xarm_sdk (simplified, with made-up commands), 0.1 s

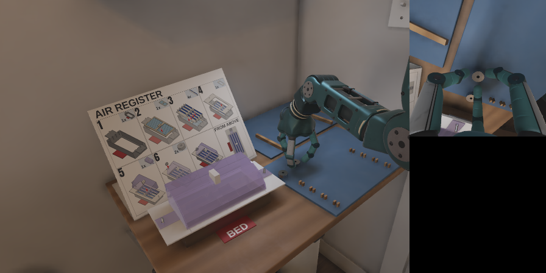R 402 -25 33, 0 -1 -100, -99 -13 0, 36, tips 0 -26 152, 22 13 153, -23 13 153. Base. Camera -157 422 525, 83 -27 -49, -37 -92 -12
arm.set_servo_cartesian([401.8, -25.3, 33.5, 179.9, -0.3, -82.3])
arm.set_gripper_position(206)
arm.move_thumb(0.0, -26.5, 152.2)
arm.move_index(22.2, 12.8, 152.6)
arm.move_middle(-22.8, 13.2, 152.8)
base.move(0.0, 0.0, 0.0)

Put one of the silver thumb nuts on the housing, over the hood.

arm.set_servo_cartesian([401.8, -25.3, 25.6, 180.0, -0.3, -82.3])
arm.set_gripper_position(170)
arm.move_thumb(0.0, -23.5, 152.2)
arm.move_index(18.2, 10.3, 152.5)
arm.move_middle(-18.8, 10.7, 152.8)
base.move(0.2, 0.0, 0.0)
